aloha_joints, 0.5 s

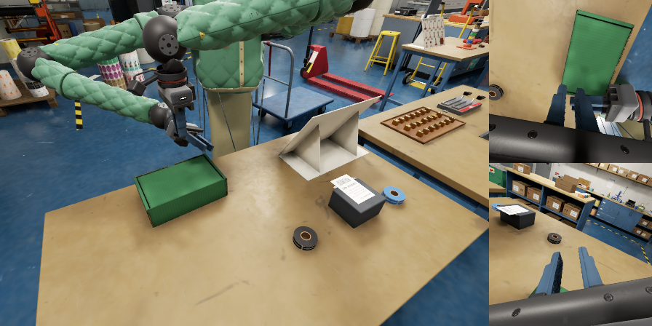R joints 75 61 -97 128 -22 -25 66, 714 -114 195, 71 69 -16, 66 -55 51, 25. L joints 108 10 -106 87 109 -79 9, 776 -168 293, 0 0 -100, -90 -44 0, 14. Torso joints 680. Base. Camera 1326 -66 611, -78 9 -62, 10 99 1
[1.892, 0.167, -1.843, 1.514, 1.896, -1.376, 0.163, 0.12, 1.302, 1.061, -1.700, 2.232, -0.391, -0.439, 1.154, 0.23, 0.680, 0.000, 0.000, 0.000]

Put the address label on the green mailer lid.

[1.892, 0.166, -1.844, 1.517, 1.893, -1.374, 0.167, 0.12, 1.487, 0.767, -1.869, 2.128, -0.312, -0.460, 0.942, 0.25, 0.681, 0.000, 0.000, 0.000]
